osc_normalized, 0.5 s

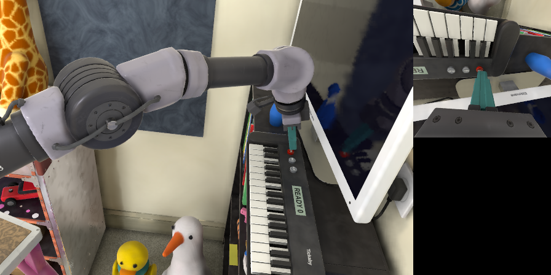R 762 608 63, 21 27 -94, -30 93 20, 0. Camera 765 -138 620, -23 75 -62, 93 35 8

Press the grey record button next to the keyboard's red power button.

[0.051, -0.172, -0.032, 0.000, 0.000, 0.000, 1.00]
